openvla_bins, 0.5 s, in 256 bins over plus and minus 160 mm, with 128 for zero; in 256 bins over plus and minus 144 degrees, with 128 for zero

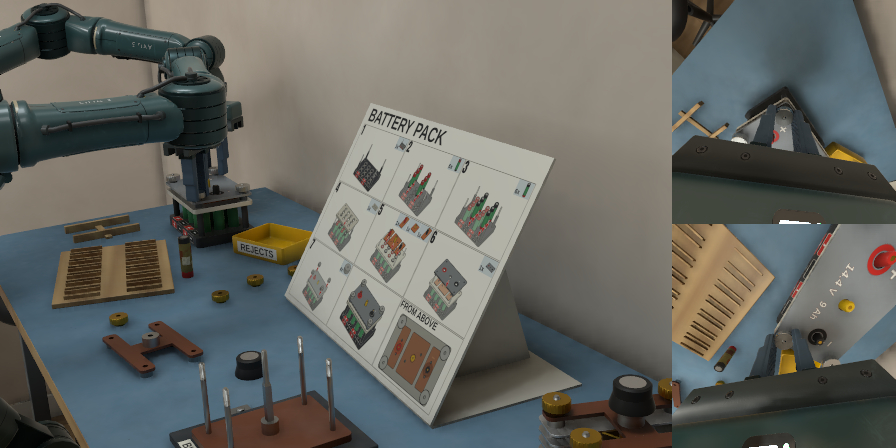R -232 -54 1533, 5 96 29, 36 -29 89, 23. L -224 -105 1693, 5 96 29, 93 6 -37, 23. Base. Camera 485, -5 -95 -29

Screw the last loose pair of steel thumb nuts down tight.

128 128 128 131 183 145 0 128 128 128 131 183 145 0 128 128 128
